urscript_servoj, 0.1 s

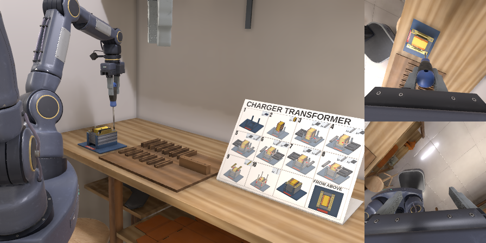R joints -92 14 -98 69 -6 111 -9, 346 -279 481, 0 0 -100, 0 -100 0, 110. L joints 36 13 -24 77 -3 74 87, 288 609 239, 2 -1 -100, 57 82 0, 31. Torso joints 526. Base. Camera 260 -889 493, 20 95 -25, 98 -20 3
servoj([-1.6093, 0.2462, -1.7170, 1.2009, -0.1112, 1.9373, -0.1493]) # right
rq_move(0) # right
servoj([0.6299, 0.2324, -0.4183, 1.3412, -0.0606, 1.2859, 1.5148]) # left
rq_move(182) # left
set_torso([0.526])
set_base([0.000, 0.000, 0.0000])

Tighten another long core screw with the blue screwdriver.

servoj([-1.6075, 0.2464, -1.7153, 1.1998, -0.1110, 1.9381, -0.1494]) # right
servoj([0.6795, 0.2365, -0.3552, 1.3340, -0.0805, 1.3004, 0.9970]) # left
rq_move(204) # left
set_base([0.000, 0.000, 0.0002])
